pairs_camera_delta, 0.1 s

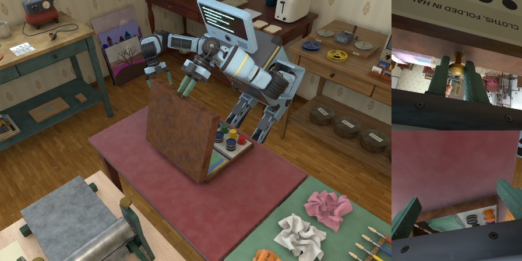R -188 -245 1768, 30 89 35, 79 -43 43, 110. L -51 -157 1292, -53 84 9, 68 49 -55, 22. Base. Camera 1126, -4 -74 -67

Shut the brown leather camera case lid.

R: position x=+1 y=-1 z=+0 rotation rx=+0.0 ry=+0.0 rz=+0.1 | L: position x=+7 y=-5 z=+1 rotation rx=+0.4 ry=+0.2 rz=-0.3 grip=-7 | base forward=+0 left=+0 turn_left=+0.0
